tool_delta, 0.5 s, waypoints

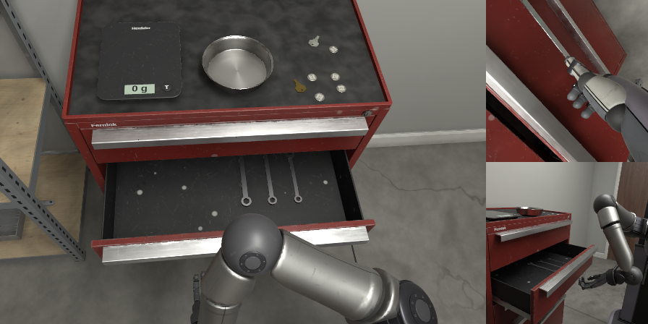R -17 864 220, -10 -25 96, -2 97 25, 0, tips 54 81 67, 20 67 88, 4 71 93, -12 66 89. Camera 1630, 6 87 49, 100 -7 0

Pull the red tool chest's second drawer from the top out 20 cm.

R501498493500500500500t500500500i500500500m500500500r500500500
